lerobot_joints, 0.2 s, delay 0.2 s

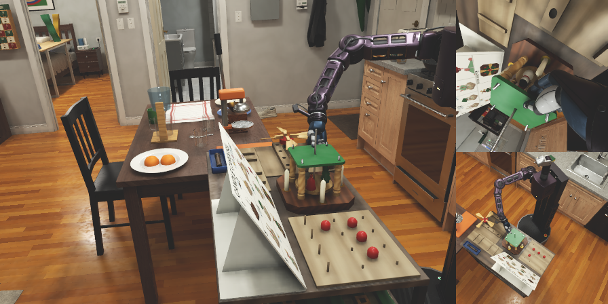R joints 91 11 -129 81 3 21 -103, 489 159 140, -8 100 0, 3 1 -100, 3, tips 13 31 104, 20 47 105, 6 47 105, -9 36 47, -18 35 43. Torso joints 756. Base. Camera 449 1265 617, 26 -88 -40, -96 -26 -5
{"j1.pos": 90.9, "j2.pos": 10.8, "j3.pos": -128.7, "j4.pos": 80.6, "j5.pos": 3.0, "j6.pos": 21.2, "j7.pos": -103.4, "grip.pos": 4, "thumb_x.pos": 13.0, "thumb_y.pos": 31.4, "thumb_z.pos": 104.4, "index_x.pos": 20.0, "index_y.pos": 47.4, "index_z.pos": 105.3, "middle_x.pos": 5.6, "middle_y.pos": 46.9, "middle_z.pos": 105.3, "ring_x.pos": -8.9, "ring_y.pos": 36.2, "ring_z.pos": 47.0, "little_x.pos": -18.4, "little_y.pos": 35.1, "little_z.pos": 42.8, "t1.pos": 756.5, "forward.pos": 0.0, "left.pos": 0.0, "turn_left.pos": 0.0}

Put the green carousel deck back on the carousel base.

{"j1.pos": 90.8, "j2.pos": 10.8, "j3.pos": -128.7, "j4.pos": 80.5, "j5.pos": 3.0, "j6.pos": 21.3, "j7.pos": -103.5, "grip.pos": 28, "thumb_x.pos": 13.1, "thumb_y.pos": 22.1, "thumb_z.pos": 104.5, "index_x.pos": 20.0, "index_y.pos": 57.6, "index_z.pos": 105.5, "middle_x.pos": 5.6, "middle_y.pos": 57.2, "middle_z.pos": 105.4, "ring_x.pos": -8.9, "ring_y.pos": 34.2, "ring_z.pos": 50.0, "little_x.pos": -17.4, "little_y.pos": 33.1, "little_z.pos": 45.8, "t1.pos": 756.5, "forward.pos": -0.1, "left.pos": 0.0, "turn_left.pos": 0.0}
